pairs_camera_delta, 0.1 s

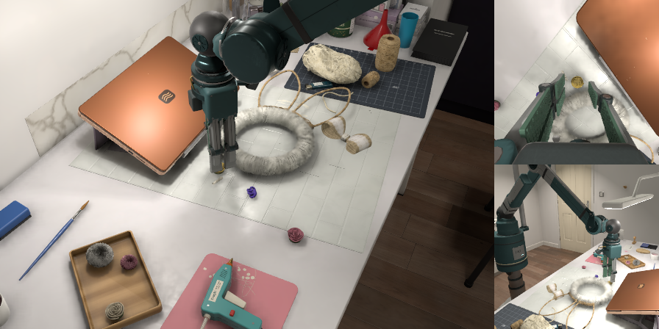R -67 -29 1163, 0 73 69, -37 -64 68, 55. Camera 1589, 0 -73 -69

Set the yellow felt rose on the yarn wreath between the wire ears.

position x=+0 y=+10 z=+12 rotation rx=-0.1 ry=+0.0 rz=+0.0
